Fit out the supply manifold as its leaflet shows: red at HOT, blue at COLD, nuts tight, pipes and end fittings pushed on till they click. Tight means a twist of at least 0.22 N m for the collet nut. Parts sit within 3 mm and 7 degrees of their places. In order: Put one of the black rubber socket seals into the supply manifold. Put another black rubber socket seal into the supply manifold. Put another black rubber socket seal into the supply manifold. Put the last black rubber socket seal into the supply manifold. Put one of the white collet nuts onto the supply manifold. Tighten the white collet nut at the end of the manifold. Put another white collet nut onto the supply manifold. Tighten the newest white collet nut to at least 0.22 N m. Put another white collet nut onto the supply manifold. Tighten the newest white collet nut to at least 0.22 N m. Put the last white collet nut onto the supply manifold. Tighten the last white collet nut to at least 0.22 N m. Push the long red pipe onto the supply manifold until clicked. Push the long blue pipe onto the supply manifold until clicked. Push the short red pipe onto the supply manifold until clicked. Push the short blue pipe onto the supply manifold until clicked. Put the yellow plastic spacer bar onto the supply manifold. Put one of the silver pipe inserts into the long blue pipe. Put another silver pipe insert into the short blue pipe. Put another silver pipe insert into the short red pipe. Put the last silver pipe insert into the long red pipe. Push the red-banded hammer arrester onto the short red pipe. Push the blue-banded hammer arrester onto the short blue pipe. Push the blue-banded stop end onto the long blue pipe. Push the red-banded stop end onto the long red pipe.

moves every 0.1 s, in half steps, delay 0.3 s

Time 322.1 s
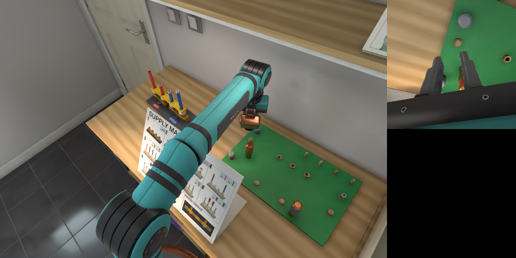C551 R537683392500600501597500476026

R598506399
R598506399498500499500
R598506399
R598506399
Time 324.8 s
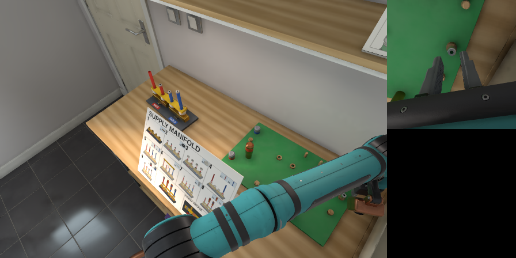C551 R604698323500600500596500472026

R499530502
R498522501
R498512501
hold
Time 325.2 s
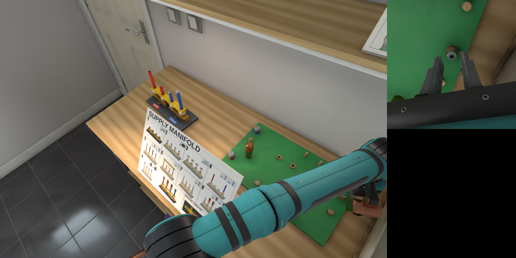C551 R604702324500600500596500472026

hold
R498498501499500498493
hold
hold
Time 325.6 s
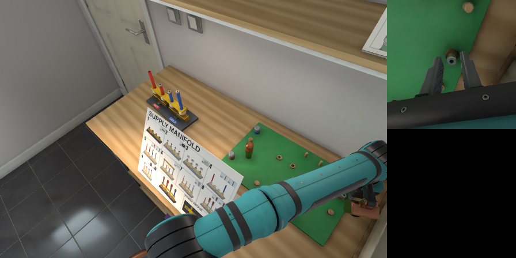C551 R604705324500600500596500472026

hold
R498498499500500500488
hold
hold
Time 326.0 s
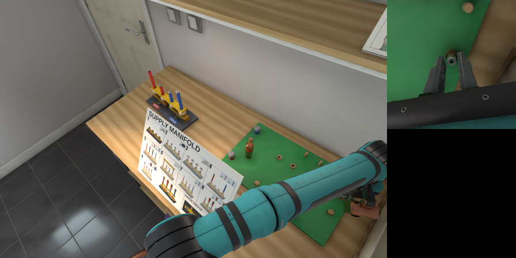C551 R604705324500600500596500472019

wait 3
R498476501
R496454501
R488444508
R474450518
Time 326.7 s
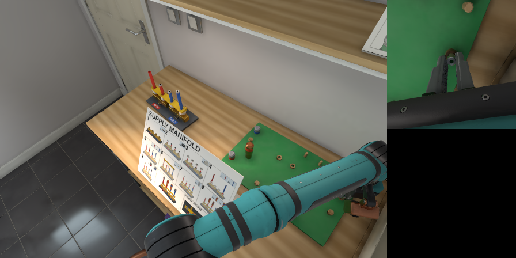C551 R604705324500600500596500472013

R451460539
R431462557500498500500
R414464571500496500500
R409468574501494502500
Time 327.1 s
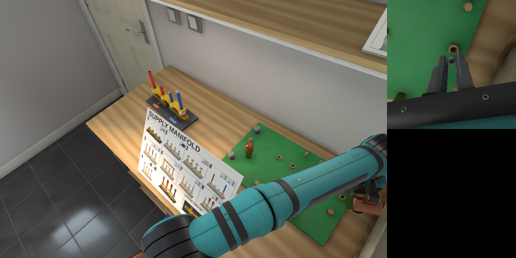C551 R603697325500600500596500472013

R407472576502492501500
R406472575502490501500
R406474576502488500500
R407474576500488500500
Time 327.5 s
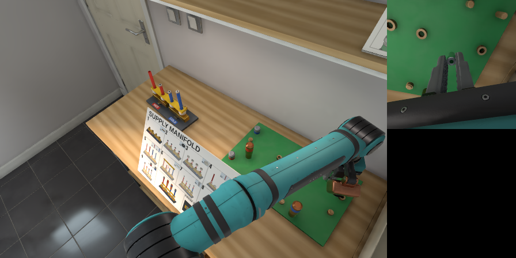C551 R588691338500600499597500475013

R408476575500488500500
R409474575500488502500
R408472574500488502500
R407474574500488502500
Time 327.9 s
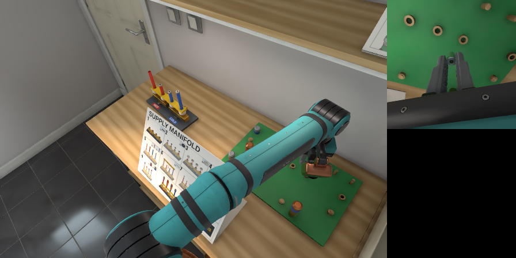C551 R573687350501600500598499480013

R408474576502488500500
R407474576502488500500
R407474574502488500500
R408474574500488502500
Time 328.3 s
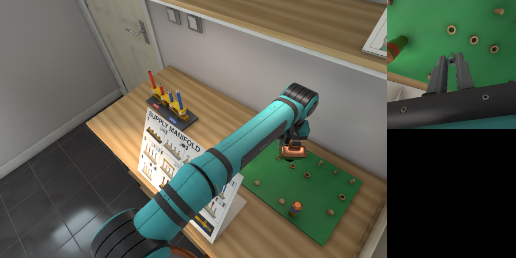C551 R555682365500600499599500489013

R409474574500488502500
R408474575500486502500
R408474575502486500500
R407474573502488500500
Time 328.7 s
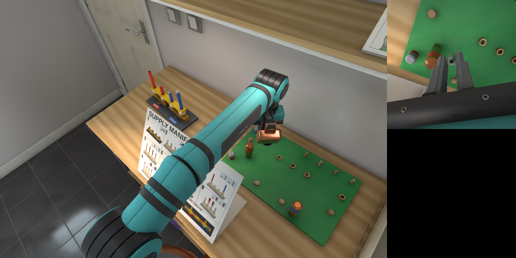C551 R541679377501600500600499495013

R409474573502488502500
R408474573500488502500
R408476574500488502500
R407476574500488500500
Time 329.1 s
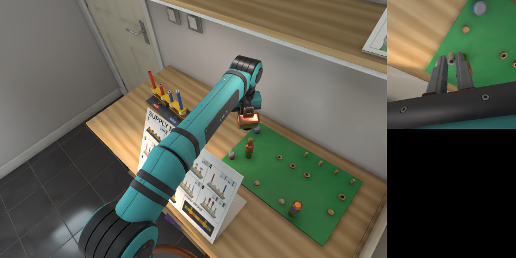C551 R525675390501600500600499503013

R408476572502488500500
R408476571502488500500
R409478571502488502500
R407478572502486502500
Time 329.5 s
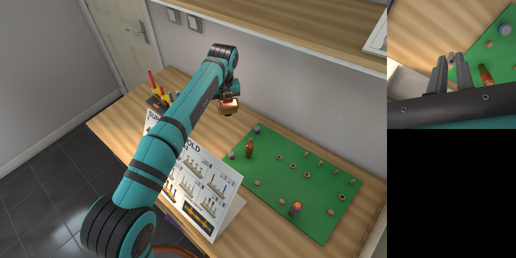C551 R506670406501600499599499511013

R406478570502486502500
R404478570500488500500
R404478570500490500500
R406478571502490500500
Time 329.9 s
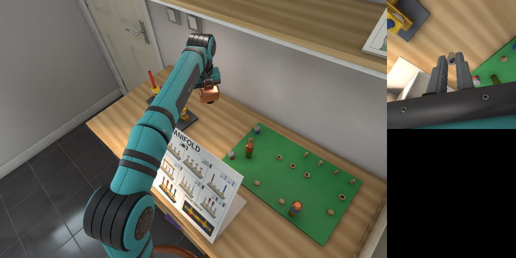C551 R492667417501600500598500518013

R407480570501492502500
R406480569501492502500
R405480570
R404480569
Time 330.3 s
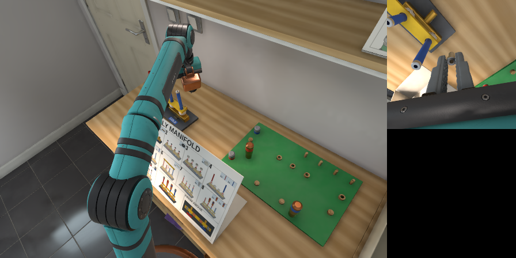C551 R475663430501600500597499525013

R405478568
R405480570
R405480570
R412482566500498500500
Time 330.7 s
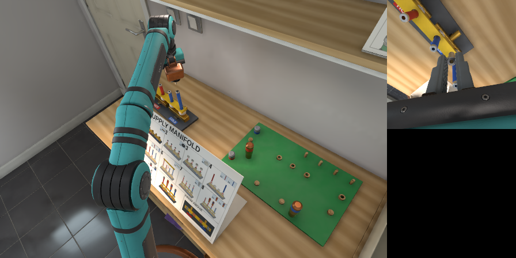C551 R458660443500600500596500528013

R440486543
hold
hold
hold
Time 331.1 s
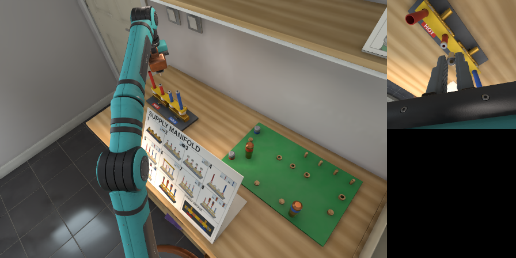C551 R440657457501600500596499529013

hold
hold
hold
hold
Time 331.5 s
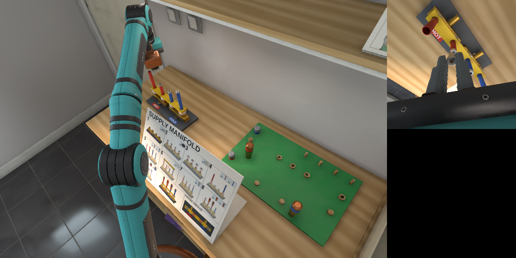C551 R438656458500600500596500529013

R502496494
hold
R502496494
hold
hold
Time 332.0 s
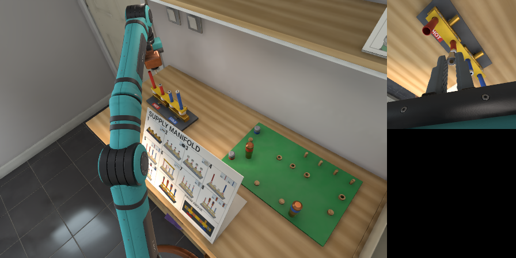C551 R438656458500600500596500529013

R491496503500488500500
R482496511502476501500
R474496517502466501500
R474496518500462500500
R473494517500460500500
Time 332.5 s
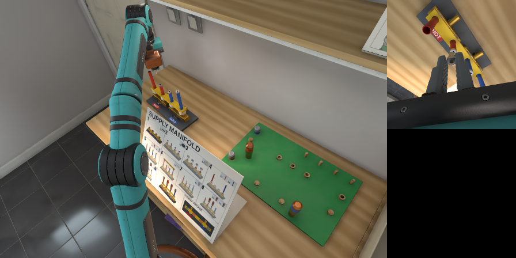C551 R437656459500600500595500532013

R473494518500460500500
R467494520500472500500
R465494523500484500500
R474494515
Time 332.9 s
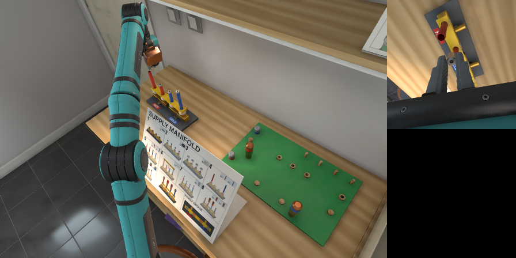C551 R433656463500600500585500553013

R488496506
hold
hold
hold
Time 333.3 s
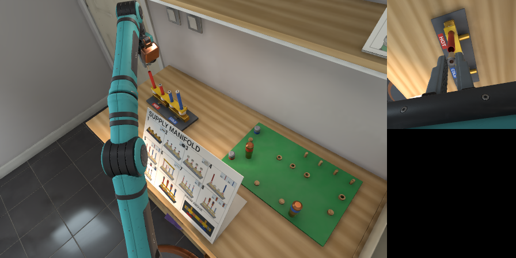C551 R427656466500600500579500562013

R498510499
R498520499499500502500
R498520499
hold
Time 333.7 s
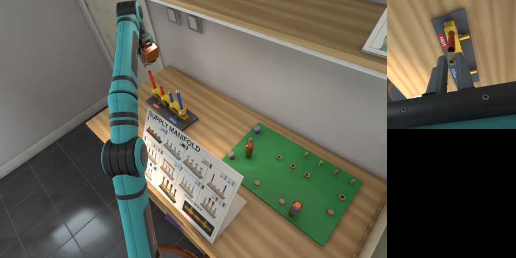C551 R427656466500600500579500562013

hold
hold
hold
hold
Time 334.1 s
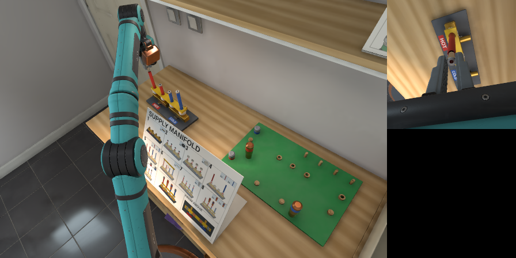C551 R427659467499600499579501562013

hold
R501504496
R501512496
R501522496
R500526497
R500520497
hold
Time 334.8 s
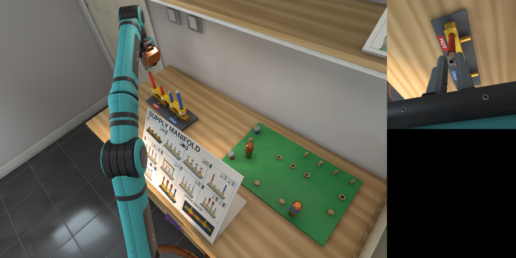C551 R427660467499600499579501562013

hold
hold
R500498497498500499513
hold
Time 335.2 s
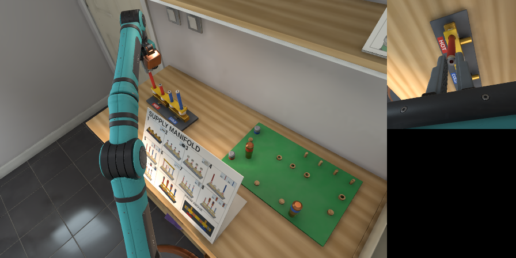C551 R427664467499600499579501562013

hold
hold
hold
hold
R501480496503500500500
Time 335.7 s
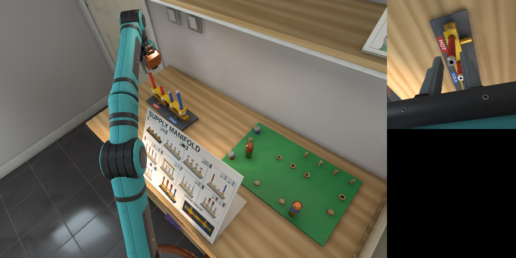C551 R427664467500600499579501562026

R505466494503500500515
R519464482
R541480471
R568496452
R589502438
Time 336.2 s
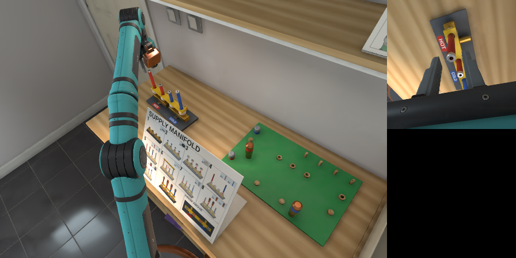C551 R428661466500600500579500562041

R602506428
R608510424
R609512426
R608514424500502497500
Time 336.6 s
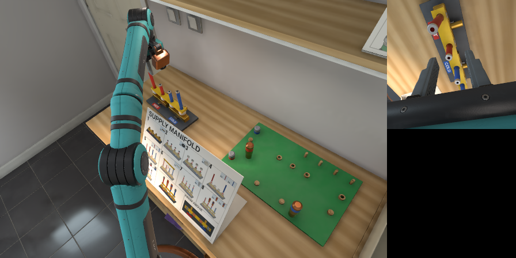C551 R440660458500600500579500562041

R608512424
R606514423
R605512420500502500500
R602512417
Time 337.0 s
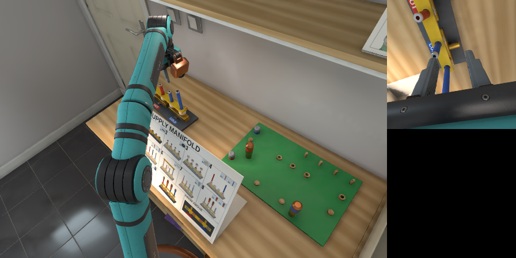C551 R460663445500600500579500561041

R600510413
R596510410
R593510407501502498500
R592510406
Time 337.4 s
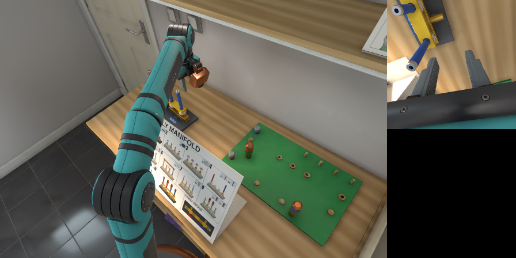C551 R478666432500600500579500561041

R589510402
R586510399
R582510397498502499500
R581508396
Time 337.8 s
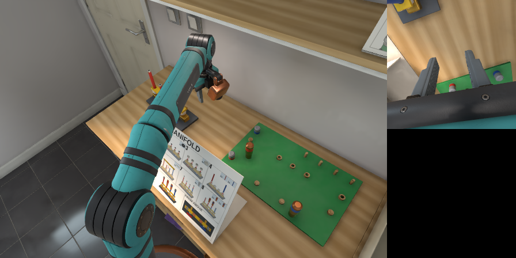C551 R495669416500600500580500560041

R582508394
R581510393
R580514395
R578520398
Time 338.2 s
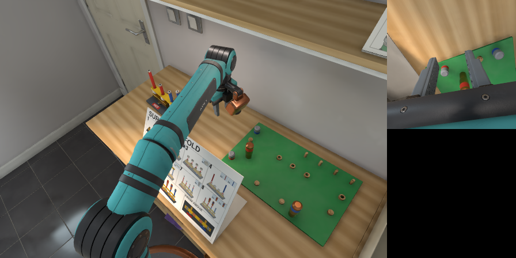C551 R510671398500600500581500559041

R572528406
R563536417
R544536443
R525532466
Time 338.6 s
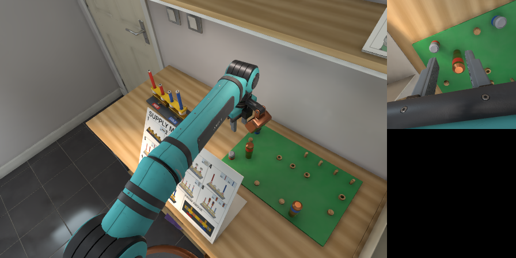C551 R526675378500600500581500559041

R508520486
hold
R500500497
hold
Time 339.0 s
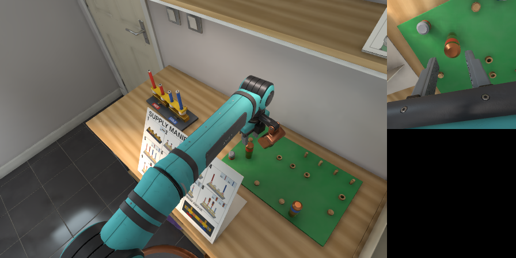C551 R531681370500600500581500559041

hold
R500512500
R500528503
R500548503
R500554500
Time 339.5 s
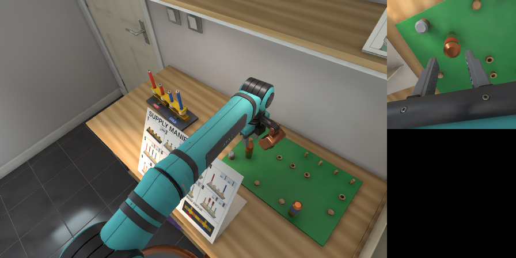C551 R532681370500600500581500559041

R498550499
R500540497
R498526499
R500516497
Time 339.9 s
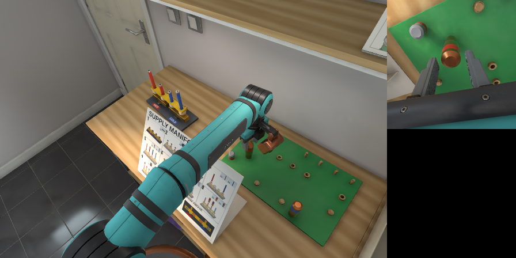C551 R532690370500600500581500559041

hold
hold
hold
R498498499500502500493
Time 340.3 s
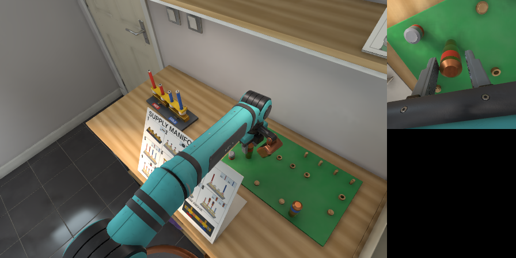C551 R532695370500600500581500559041

hold
hold
hold
R500496497502500501486
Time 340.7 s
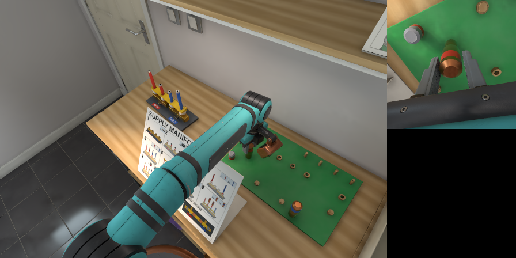C551 R532695370500600500581500559035

hold
hold
R498498499
hold
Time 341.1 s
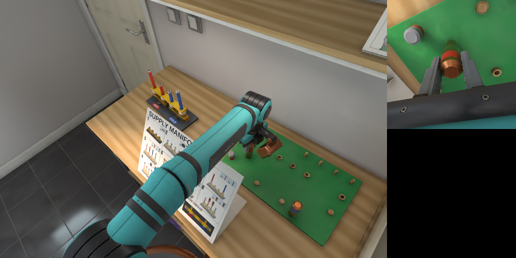C551 R532695370500600500581500559029

hold
hold
hold
R498498499
R497498500
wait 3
R500476497
